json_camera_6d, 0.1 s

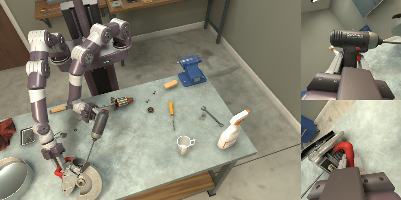R -439 334 1083, 30 91 29, -92 20 33, 22. L -243 107 1116, 80 40 -45, -31 92 26, 51. Base. Camera 2007, -3 -62 -78
{"right": {"position": [-0.439, 0.334, 1.083], "rotation": [-0.247, 0.368, -0.896, -0.921, 0.198, 0.335], "gripper": 0.022}, "left": {"position": [-0.243, 0.107, 1.116], "rotation": [-0.512, 0.068, -0.856, -0.310, 0.915, 0.258], "gripper": 0.051}, "base": [0.000, 0.000, 0.000]}

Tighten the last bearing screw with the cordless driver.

{"right": {"position": [-0.437, 0.332, 1.084], "rotation": [-0.231, 0.369, -0.900, -0.923, 0.209, 0.322], "gripper": 0.000}, "left": {"position": [-0.242, 0.104, 1.114], "rotation": [-0.513, 0.061, -0.856, -0.309, 0.917, 0.251], "gripper": 0.042}, "base": [0.000, 0.000, -0.001]}
